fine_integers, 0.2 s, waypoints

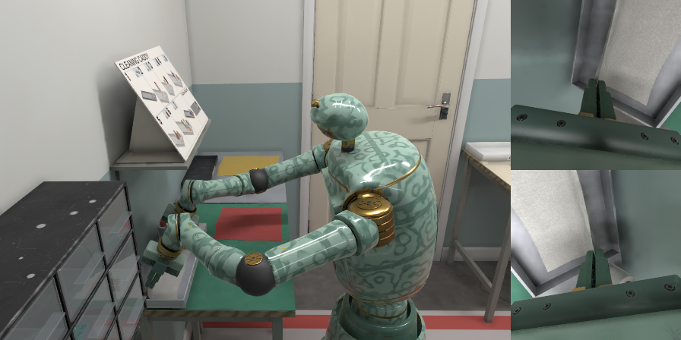R 712 -36 62, 49 -2 -87, 87 1 49, 2. L 712 183 61, 49 -1 -87, -87 -1 -49, 2. Base. Camera 362 1092 788, 4 -92 -39, -100 -4 -3
71207,-3647,6165,19244,19259,4876,233,71175,18297,6080,-19436,19255,-5229,207,0,0,0

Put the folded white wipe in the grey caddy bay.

73215,-3725,3147,19207,19284,4912,357,73205,18393,3053,-19494,19293,-5164,169,30,-3,3
